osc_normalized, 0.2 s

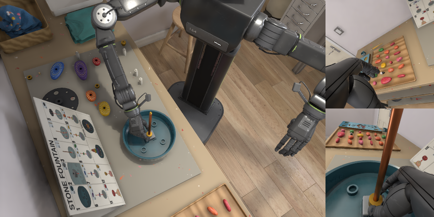R 526 4 60, -25 44 -86, 85 52 2, 11, tips 13 22 104, 13 55 106, 5 37 56, -8 33 50, -18 33 45. L 379 425 324, 0 0 -100, -100 0 0, 81, tips 13 10 103, 18 -89 104, 3 -90 105, -11 -90 102, -24 -88 86. Base. Camera 884 227 1068, -43 -21 -88, -55 83 7

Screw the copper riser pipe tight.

[0.001, 0.007, -0.003, 0.003, 0.000, -0.006, 0.65, -0.005, -0.016, 0.001, -0.001, 0.012, 0.003, 0.000, 0.000, 0.000, 0.000, 0.000, 0.000, 0.000, 0.000, 0.000, 0.000, 0.000, 0.000, 0.000, 0.000, 0.000, -1.00, 0.000, 0.000, 0.000, 0.000, 0.000, 0.000, 0.000, 0.000, 0.000, 0.000, 0.000, 0.000, 0.000, 0.000, 0.000, 0.000, 0.000, 0.000]
